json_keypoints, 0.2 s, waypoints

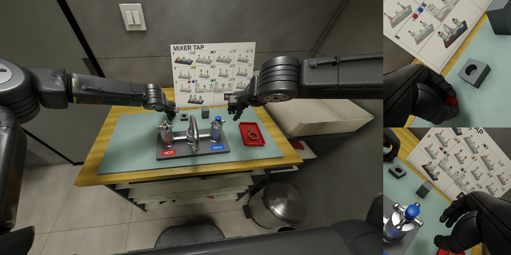R 446 -188 143, 0 0 -100, 100 -1 0, 20, tips 13 23 105, 20 56 105, 5 56 105, -8 34 55, -18 33 50. L 585 42 23, 0 0 -100, -95 32 0, 11, tips 12 -26 105, 20 -49 105, 5 -50 105, -8 -33 54, -18 -33 49. Base. Head -6 48. Camera 131 -9 445, 67 -7 -74, -10 -99 0
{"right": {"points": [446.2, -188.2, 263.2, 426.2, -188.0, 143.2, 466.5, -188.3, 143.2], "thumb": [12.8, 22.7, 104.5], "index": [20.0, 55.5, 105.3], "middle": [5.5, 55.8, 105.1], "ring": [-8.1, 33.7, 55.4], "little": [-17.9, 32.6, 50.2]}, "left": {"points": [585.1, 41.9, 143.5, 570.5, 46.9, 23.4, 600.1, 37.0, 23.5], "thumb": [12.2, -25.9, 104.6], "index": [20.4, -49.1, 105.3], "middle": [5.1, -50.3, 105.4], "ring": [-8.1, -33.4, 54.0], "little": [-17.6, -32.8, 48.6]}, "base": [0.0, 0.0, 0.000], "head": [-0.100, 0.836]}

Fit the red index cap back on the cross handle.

{"right": {"points": [446.9, -188.4, 262.9, 426.7, -188.1, 142.9, 467.0, -188.4, 142.9], "thumb": [13.3, 22.8, 104.8], "index": [19.9, 56.0, 105.1], "middle": [5.5, 55.6, 105.1], "ring": [-8.1, 33.8, 55.5], "little": [-17.7, 32.7, 50.0]}, "left": {"points": [584.9, 42.5, 146.3, 575.5, 45.8, 26.3, 594.5, 39.4, 26.3], "thumb": [14.1, -39.3, 100.6], "index": [19.3, -43.8, 103.6], "middle": [5.0, -44.4, 103.1], "ring": [-8.1, -33.5, 52.7], "little": [-17.0, -32.7, 47.4]}}
